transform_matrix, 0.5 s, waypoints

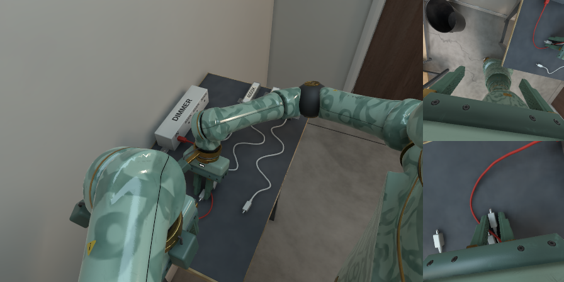R 525 -97 17, 2 35 -94, 100 -4 1, 21. L 416 161 293, 1 0 -100, 0 -100 0, 110. Base. Camera 272 257 743, 32 -55 -77, -90 -43 -7
right matrix: 0.040 0.999 0.021 0.525 0.937 -0.044 0.348 -0.097 0.348 0.006 -0.937 0.017; gripper: 0.021
left matrix: 1.000 0.004 0.005 0.416 0.004 -1.000 -0.003 0.161 0.005 0.003 -1.000 0.293; gripper: 0.110
base: 0.000 0.000 0.000

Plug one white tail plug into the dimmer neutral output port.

right matrix: 0.040 0.999 0.021 0.524 0.937 -0.045 0.347 -0.100 0.348 0.006 -0.938 0.017; gripper: 0.000
left matrix: 1.000 0.004 0.006 0.415 0.004 -1.000 -0.003 0.161 0.006 0.003 -1.000 0.293
